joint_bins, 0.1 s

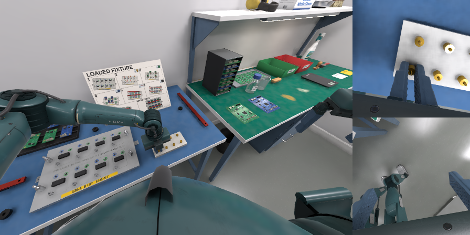R joints 100 103 -78 124 -79 110 -135, 266 -446 269, 0 0 -100, -39 -92 1, 110. L joints 85 21 -111 102 -100 69 -76, 396 47 27, 1 0 -100, 34 -94 0, 11. Torso joints 454. Base. Camera 110 -8 533, 70 -7 -72, -10 -99 0

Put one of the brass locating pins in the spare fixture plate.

128 128 128 128 128 128 128 255 130 129 129 130 130 130 128 1 128 128 128 128
